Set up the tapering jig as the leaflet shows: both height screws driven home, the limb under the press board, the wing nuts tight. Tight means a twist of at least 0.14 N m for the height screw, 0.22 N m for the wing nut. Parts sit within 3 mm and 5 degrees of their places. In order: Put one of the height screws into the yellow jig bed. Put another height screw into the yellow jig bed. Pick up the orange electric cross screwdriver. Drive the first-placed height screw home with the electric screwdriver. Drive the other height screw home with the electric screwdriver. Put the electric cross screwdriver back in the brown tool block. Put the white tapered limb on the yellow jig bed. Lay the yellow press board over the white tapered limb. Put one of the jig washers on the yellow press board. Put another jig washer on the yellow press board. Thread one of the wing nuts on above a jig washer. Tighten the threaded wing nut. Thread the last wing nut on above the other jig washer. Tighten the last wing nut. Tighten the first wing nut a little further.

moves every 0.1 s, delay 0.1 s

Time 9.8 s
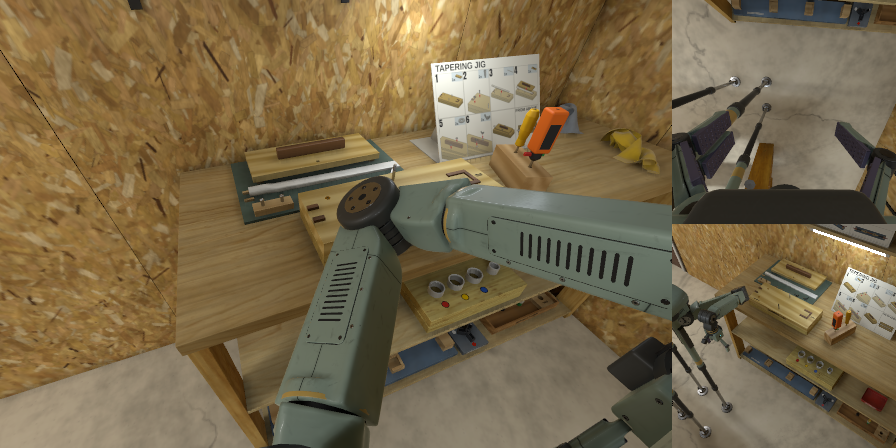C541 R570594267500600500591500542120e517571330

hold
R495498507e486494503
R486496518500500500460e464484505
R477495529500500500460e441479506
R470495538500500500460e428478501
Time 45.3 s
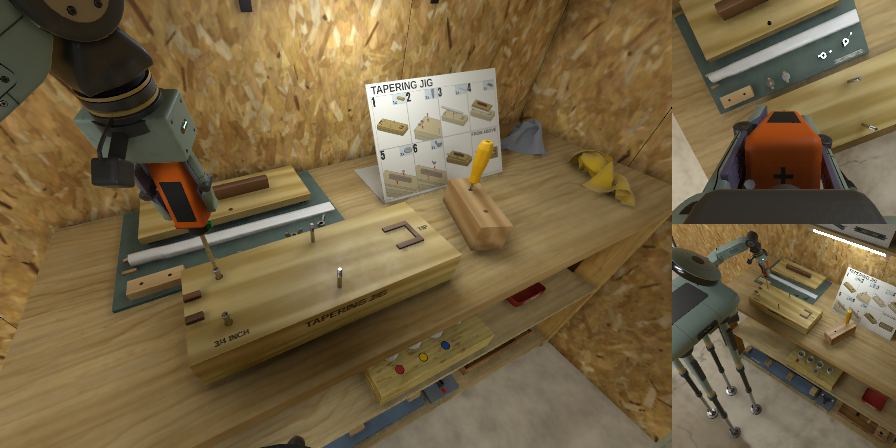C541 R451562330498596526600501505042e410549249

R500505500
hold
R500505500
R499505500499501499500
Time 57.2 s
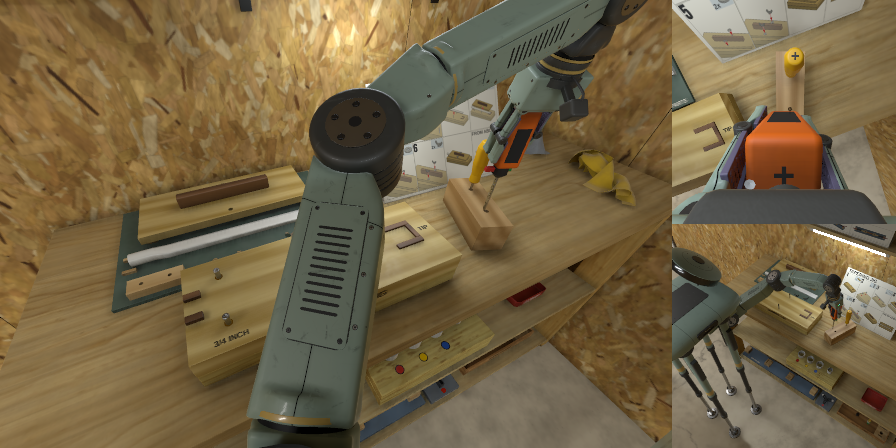C541 R583565375498597525600500506042e510540321

hold
hold
hold
hold
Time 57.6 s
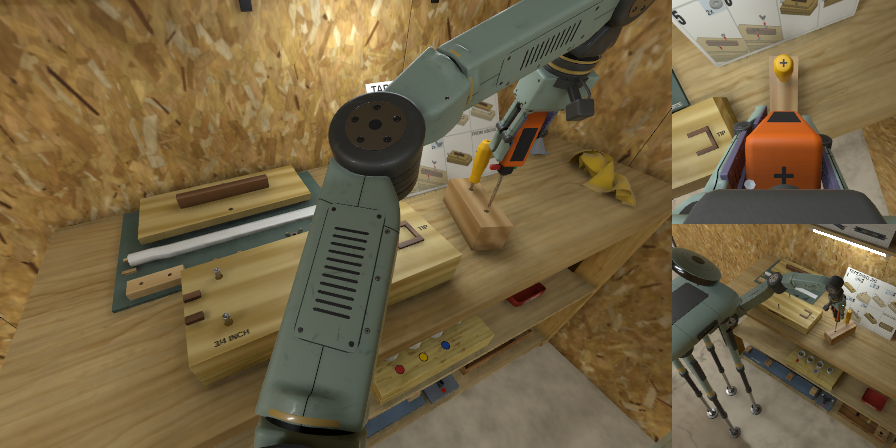C541 R586565377499597526600500505042e513540321

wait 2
R500502500
R500505501
R500507501
R500507500
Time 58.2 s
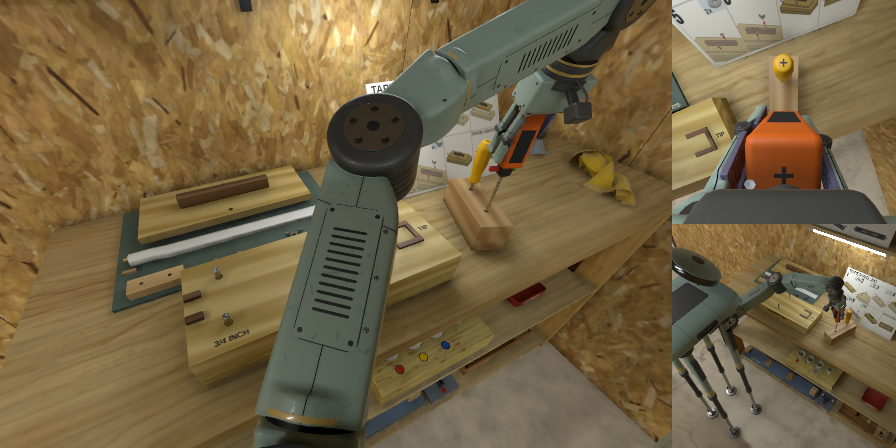C541 R586567377499597526600500505042e512540321

R500509499
R500512499
R499518500
R500524500
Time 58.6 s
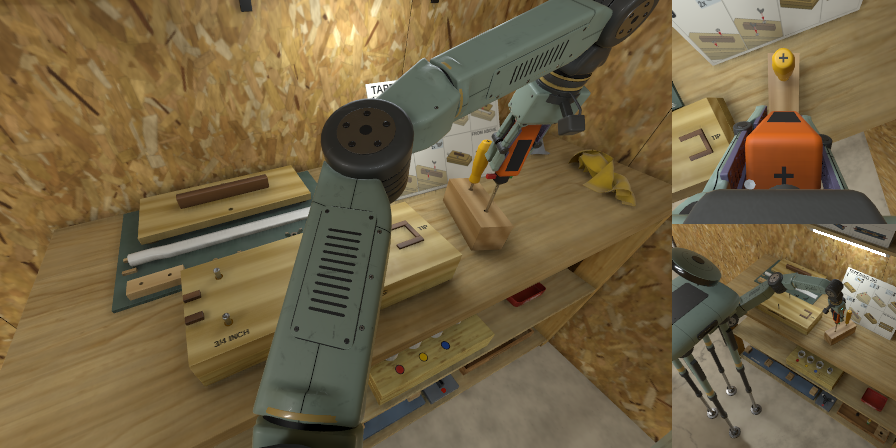C541 R586572377499597526600500505042e511542323

R500524500
R500520500
R500515500
R500511500
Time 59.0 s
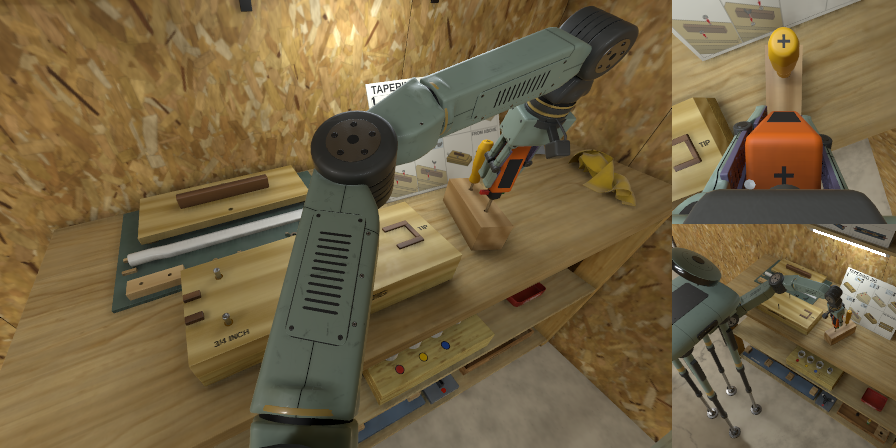C541 R586581377499597526600500505042e508546325

R500505500
hold
hold
R500500500500500500524
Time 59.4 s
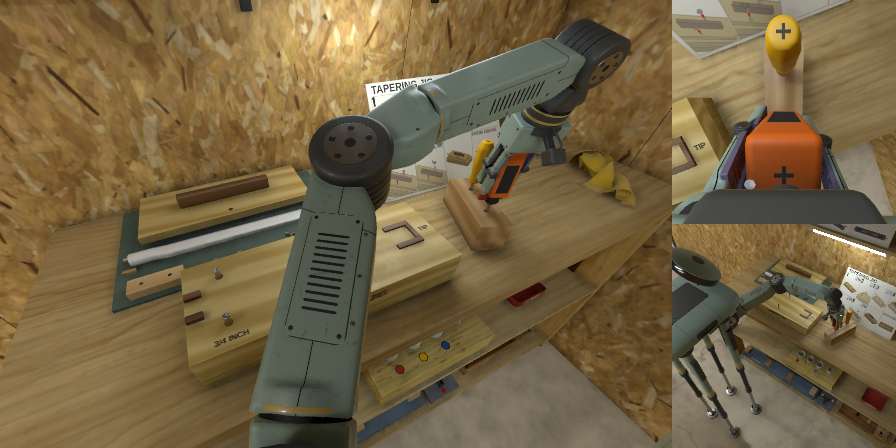C541 R586584377499597526600500505042e507548326

hold
hold
hold
hold
